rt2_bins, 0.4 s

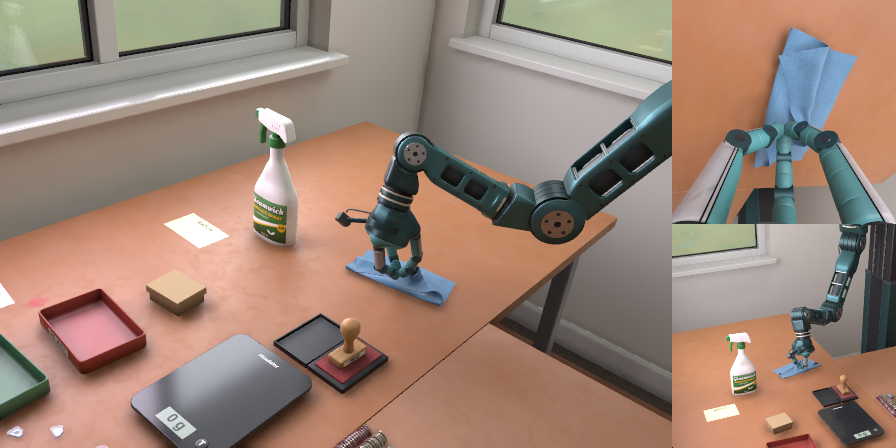R 449 233 35, -2 -30 -95, -5 -95 30, 0, tips 0 -9 153, 7 4 154, -7 4 154. Camera -121 1094 703, 56 -66 -49, -73 -68 7

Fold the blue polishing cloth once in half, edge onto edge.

0 128 128 116 128 128 128 255 128 132 125 122 125 124 134 125 124
